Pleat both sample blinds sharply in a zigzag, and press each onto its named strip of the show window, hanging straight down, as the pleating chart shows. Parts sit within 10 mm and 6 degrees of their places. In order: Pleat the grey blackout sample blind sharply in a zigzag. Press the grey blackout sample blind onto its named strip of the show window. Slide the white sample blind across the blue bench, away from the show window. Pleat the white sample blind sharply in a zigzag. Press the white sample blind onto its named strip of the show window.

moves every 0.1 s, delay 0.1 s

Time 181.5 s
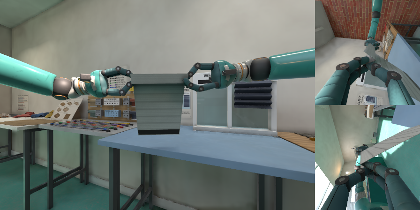C501 R522481348401514500514599507000t500499643i512503646m488503645e618478282 L479480352599487501513599496000t500504644i512497646m488497645e388468287 E500500

Lt500479487m500517491
hold
Rt500515491i500487493m500489494 Lt500480488
Rt500505497i500495498m500496498
R501500500t500499500i500501500m500501500
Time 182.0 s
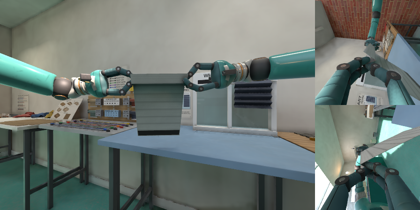C501 R522481348401514500514599507000t500498643i512503646m488503645e618478282 L479480352599487501513599496000t500503644i512498646m488498645e388468287 E500500

Rt500498500i500502500m500502500
Rt500497500i500503500m500503500
Rt500496500i500504500m500504500
Rt500484501i500515500m500515501
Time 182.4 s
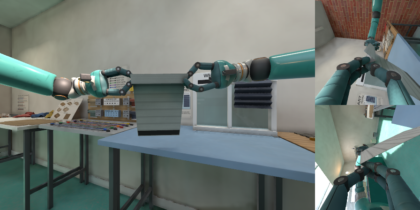C501 R522481348401514500514599507000t500495644i512506646m488506645e618478282 L479480352599487502513599496000t500503644i512498646m488498645e388468287 E500500

Rt500476501i500522499m500523501
Rt500478501i500522499m500525501
Rt500490501i500512500m500513501
Rt500499501i500501501m500501501
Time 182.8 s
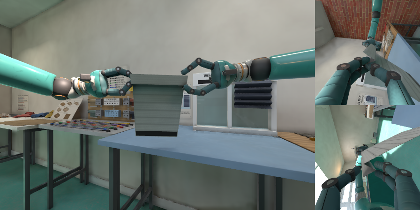C501 R522481348401514500514599507039t500472645i512528646m488529646e618478282 L479480352599487502513599496000t500503644i512498646m488498645e388468287 E500500

Ri500496501m500495500
Rt500502500m500495500
R501500500
R503500500
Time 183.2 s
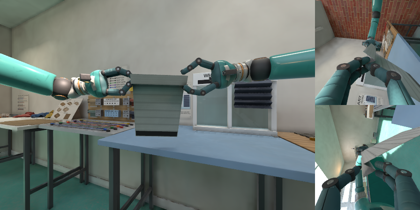C501 R522481348401514500514599507033t500474646i512524647m488525646e618478282 L479480352599487502513599496000t500503644i512498646m488498645e388468287 E500500

R508500500
R512500500499500500500
R514501503495500501500
R513502506489500503500
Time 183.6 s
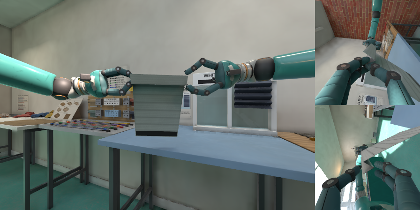C501 R527481348401514500514599504032t500475645i512524647m488524646e619478281 L479480352599487502513599496000t500503644i512498646m488498645e387468287 E500500

R509504509481501505500
R505505512475501506500
R503506514472501507500
R502506513472501508500
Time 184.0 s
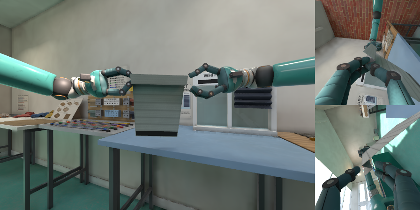C501 R530483353400506498506595470032t500475645i512524647m488524646e616481284 L479480352599487502513599496000t500503644i512498646m488498645e388468287 E500500

R502504510478501506500
R501503507485500504500
R500501504492500502500
hold
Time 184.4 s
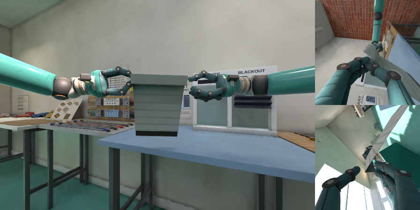C501 R530484356400499498500585448032t500475645i512524647m488524646e613483286 L479480352599487502513599496000t500503644i512498646m488498645e388468287 E500500

hold
hold
hold
R497505501486505505500t500505500i500495500m500495500e507501493
R494511502471510511500
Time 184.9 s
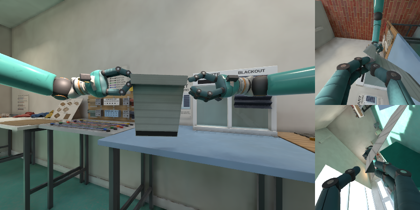C501 R529485357400496502496581441031t500475645i512523647m488523646e615483285 L479480352599487502513599496000t500503644i512498646m488498645e388468287 E500500

R493516502462513514500t500505500i500495500
R492514502462513514500t500505500i500495500m500495500
R489509501476509509500t500505500i500495500m500495500
R487503500491503503500t500505500i500495500
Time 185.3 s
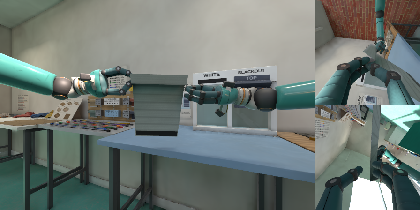C501 R525490358404485524472542413018t500482645i512517647m488517646e619488279 L479480352599487502513599496000t500503644i512498646m488498645e387468287 E500500

R489500500t500505500i500495500m500495500
R493500500t500505500i500495500m500495500
Rt500505500i500495500m500495500
Rt500505500i500495500m500495500
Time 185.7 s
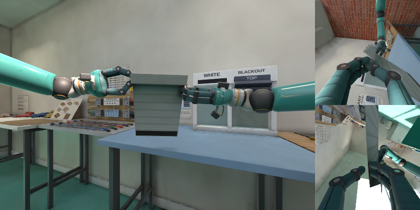C501 R522490358404485524472540413007t500488645i512512647m488512647e618489280 L479480352599487502513599496000t500503644i512498646m488498645e387468287 E500500

Rt500505500i500495500m500495500
Rt500505500i500495500m500495500
Rt500502500i500495500m500495500
Rt500507497i500495498m500495498
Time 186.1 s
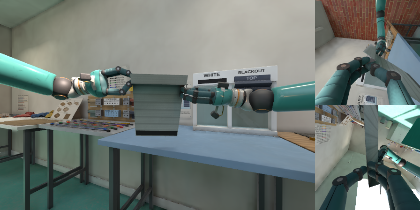C501 R522490358404486524472541413000t500491646i512508647m488508647e618489280 L479480352599487502513599496000t500503644i512498646m488498645e387468287 E500500

R500499500504501500500t500519489i500486492m500486492
R500498501508501500500t500530479i500477486m500477486 L500499500
R500498502515500500500t500532477i500475485m500475485 L500498499
R501496503522500500500 L500497499501500500500
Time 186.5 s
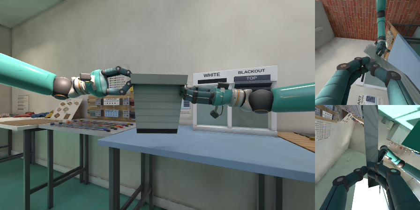C501 R522489358404483522472551419000t500493645i512506646m488506646e617491281 L479480352599487502513599496000t500503644i512498646m488498645e387468287 E500500

R501495503529501500500e490514506 L500497498
R501492503536501501500e486515509 L499497498502501500500
R501490502542501501500e482516511 L499496498t500477485i500519489m500519489
R501489502546502501500e478515514 L499496498502501499500t500474482i500521487m500522487
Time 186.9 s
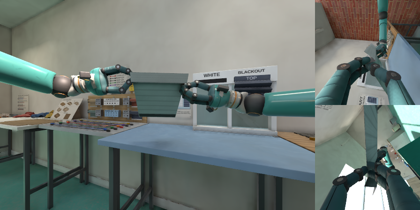C501 R522485359404473510471584455000t500494645i512506646m488506646e611497285 L479478351599487500513599499000t500503644i512499645m488498645e387467287 E500500

R501487500550502501500e476509516 L499495498503500499500t500471479i500523485m500524485
R500487499552502500500 L499496498502500500500
R500486497554501500500 L499495497502501500500i500523486
R500486495553501500500 L499495497502501500500
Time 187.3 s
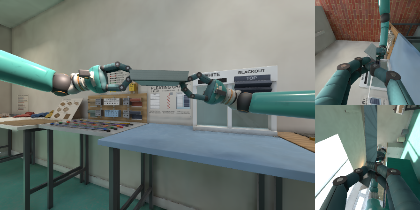C501 R522480358405472489470591527000t500494644i512506646m488506646e600499292 L479476350599486499514599502000t500502643i512499645m488498645e387467286 E500500

R500487494551501501500 L499495498502501500500
R500488493549501501500 L499495498503501500500t500474482i500521487m500522486
R500490492544501500500 L499496498t500477485i500519489m500520489
R500492492540500500500e496485506 L499496498502500500500t500481488i500516491m500517491
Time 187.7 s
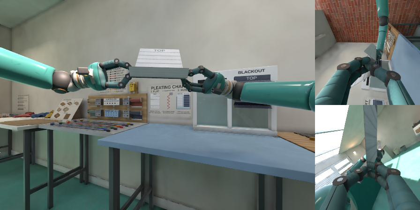C501 R522475355405484473469551580000t500494644i512506646m488506646e594494297 L479474349599486497514599505000t500503643i512499645m488498645e387466286 E500500

R500493493533500500500e499487504 L500497498
R500495495526500500500e500491502 L500498499501500500500t500480488
R498497496519500500500 L500498500
R495498497511500500500 L500499500
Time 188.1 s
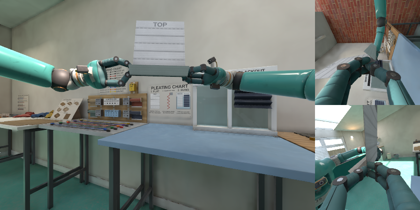C501 R522473352405496469469514594000t500494644i512505645m488506646e594490298 L478473348599486497514599507000t500503644i512499645m488498646e386466285 E500500

R490499498505500500500 Lt500479486i500517490m500519489
R487500499 Lt500476484i500519489m500521488
R486500499500499500500 L503500500500501499500t500473481i500522487m500524485
R488500499 Lt500473480i500522486m500525484
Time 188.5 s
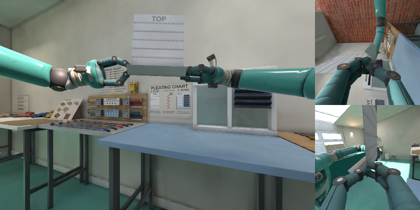C501 R520473352405497470470510595000t500494644i512505645m488506645e594490299 L477473348599486497514599508000t500502643i512499645m488498645e386466285 E500500

R490501499496499500500 Lt500473481
R491501499492499500500
R491501499489498500500
R491501499489498500500
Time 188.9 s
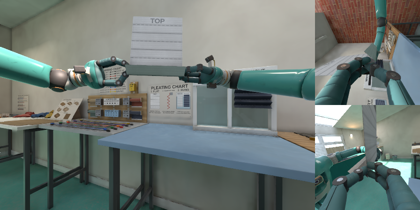C501 R520473353405494470470518593000t500494644i512505645m488506645e593491299 L476473349599486497515599508000t500502643i512499645m488498645e386466285 E500500

R492501499492499500500
hold
R492500498
Ri500477488m500477487
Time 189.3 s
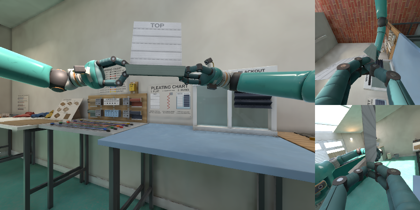C501 R519473353405492471470524592000t500494644i512505645m488506645e593491298 L476473349599485497515599507000t500501642i512499645m488498645e386466285 E500500

R493500498t500524485i500483491m500482491 L508500499501500501500
R499500498500499500500t500509496i500494498m500493498 L508500498504500501500
R505500498501499500500t500499500i500501500m500501500 L508501498508501500500e504499503
R507500498501499500500t500498500i500502500m500502500 L506503498514501500500e505501505
R505500499502499500500t500498500i500503500m500503500 L504503498519500500500e503502503
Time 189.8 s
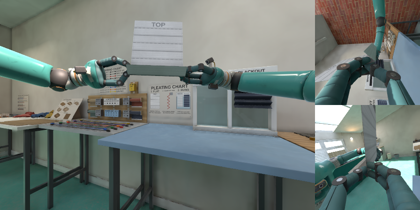C501 R521473353405493470469523592000t500491645i512506646m488507646e594491298 L478473348599486496514598516000t500502643i512499645m488498645e387466286 E500500

R503500499505500500500t500497500i500504500m500504500 L501504498522500500500t500476483i500521488m500523486
R501499498507501500500t500491500i500510500m500509500 L500503499523500500500t500481488i500517491m500518490
R500500497504504497500i500509501 L500505499523500500500t500482489i500515492
R500501496498509494500m500506501 L500505499523500500500m500517490
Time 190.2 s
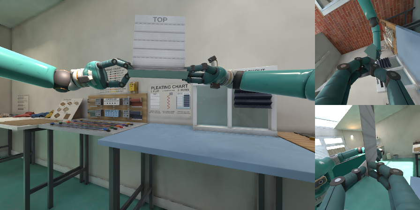C501 R522473352405495470470516594010t500485645i512513645m488513646e596491297 L479475347599488491514587546000t500502643i512499645m488498645e388468287 E500500

R501502494488514492500 L500504499522500500500
R500502493478518492500e541496472 L500503500520500500500
R499502494467519492500e540487471 L500502500512500500500
R499503496462518494500i500501500e533480475
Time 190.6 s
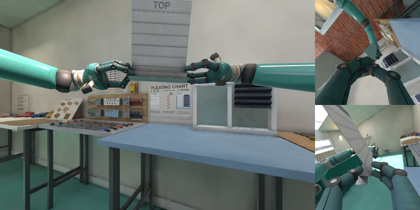C501 R522474350400503492494539592019t500481645i512517646m488518647e612489286 L478477347599492488514569571000t500502643i512499645m488498645e388470288 E500500

R499503498468514496500
R500500499479509497500 L500499500500499500500
R500500499489504499500
hold
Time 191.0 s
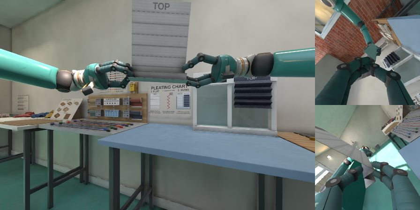C501 R522475350401510508513572568020t500481645i512518646m488518647e619483281 L478477347599492489514568572000t500502643i512499645m488498645e388470287 E500500

hold
hold
hold
R500501501507499501500t500504500i500495500m500495500
R499503502512497502500
